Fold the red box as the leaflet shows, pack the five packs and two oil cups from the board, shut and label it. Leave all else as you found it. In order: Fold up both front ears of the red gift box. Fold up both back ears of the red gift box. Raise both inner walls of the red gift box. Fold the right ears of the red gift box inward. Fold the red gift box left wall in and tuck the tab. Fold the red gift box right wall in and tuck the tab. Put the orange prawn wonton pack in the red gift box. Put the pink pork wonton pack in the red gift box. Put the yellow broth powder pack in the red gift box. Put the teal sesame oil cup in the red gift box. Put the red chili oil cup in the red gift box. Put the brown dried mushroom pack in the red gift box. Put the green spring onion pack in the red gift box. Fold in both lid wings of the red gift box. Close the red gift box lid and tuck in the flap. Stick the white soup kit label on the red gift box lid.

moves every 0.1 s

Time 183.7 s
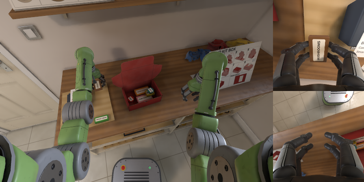C556 R576641337501600500400501499032t518476646i518524647m482524647r482476647e558605267 L433661372499600501407500463046t518531646i518469646m482469646r482531646e445608294 E500555

L530487450499492500500
L533494442499491499500
L535496442499491499500
L536497445498489499500e511503453
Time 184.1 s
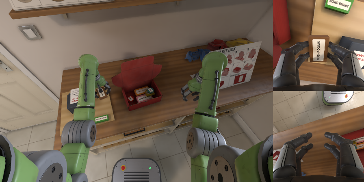C555 R576641337500600500400500499032t518476646i518524647m482524647r482476647e557605267 L447655350499600502412500452046t518531646i518469646m482469646r482531646e451611274 E500555

L536498454498486499500e510505462
L539500472498480499500e509504480
L542501490498474500500e510500497
L545501507499469499500
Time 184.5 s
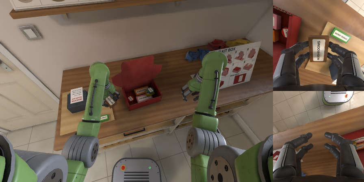C555 R576640337501600500400501499032t518476646i518524647m482524647r482476647e558605268 L463655339499600501428500430046t518531646i518469646m482469646r482531646e455613264 E500555

L546502516499466499500
L547502521500464499500
L546501521500463499500
L546501521501463499500
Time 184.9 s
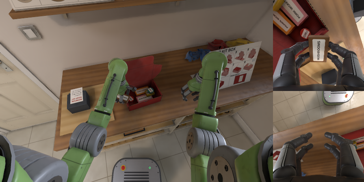C555 R576641337501600500400501499032t518476646i518524647m482524647r482476647e557606267 L481656346499600499470499404046t518531646i518469646m482469646r482531646e461608273 E500555

L546501521501464499500
L545501520501465499500
L541501519501468500500
L532501514502475500500
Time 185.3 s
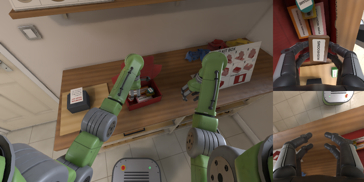C555 R576641337501600500400501499032t518476646i518524647m482524647r482476647e557606267 L499657355499600499519499402046t518531646i518469646m482469646r482531646e470601284 E500555

L521500509502483499500
L510500504e505501506
L502499501501497499500e502504503
hold
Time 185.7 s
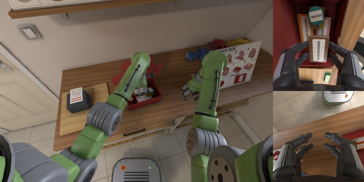C555 R576640337501600500400501499032t518476646i518524647m482524647r482476647e557605267 L505656357499600500534500406046t518531646i518469646m482469646r482531646e473600287 E500555

hold
hold
hold
L499506500
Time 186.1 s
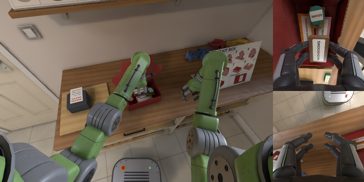C555 R576640337500600500400500499032t518476646i518524647m482524647r482476647e557605267 L505657358500600500534500406046t518531646i518469646m482469646r482531646e473600287 E500555

L499513502
L498522503
L497527503
L498527501
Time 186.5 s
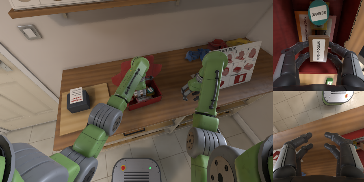C555 R576640337500600500400500499032t518476646i518524647m482524647r482476647e557605267 L504666359499600500534500406046t518531646i518469646m482469646r482531646e473603288 E500555

L499522500
L499515499
L499509498t500490498i500515497m500515497r500485497
Lt500497499i500505499m500505499r500495499
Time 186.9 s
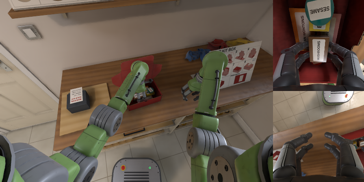C555 R576640337500600500400500499032t518476646i518524647m482524647r482476647e557605267 L504672359500600500534500406046t518531646i518469646m482469646r482531646e473606289 E500555

Lt500501500i500499500m500499500r500501500
Lt500501500i500499500m500499500r500501500
Lt500501500i500499500m500499500r500501500
Lt500502500i500498500m500498500r500502500
Lt500505500i500495500m500495500r500505500
hold
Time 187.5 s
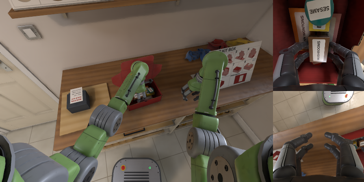C555 R576640337500600500400500499032t518476646i518524647m482524647r482476647e557605267 L504672359500600500534500406056t518536646i518464646m482464647r482536646e473606288 E500555

hold
hold
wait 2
L499494499e500493502
L499487499
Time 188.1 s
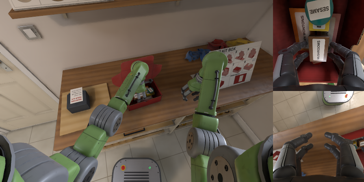C556 R576641337500600500400500499032t518476646i518524647m482524647r482476647e557606267 L504671359500600500534500406060t518538646i518462646m482462646r482538646e473607288 E500555

L500476498
L500470496
L500464491
L498465484
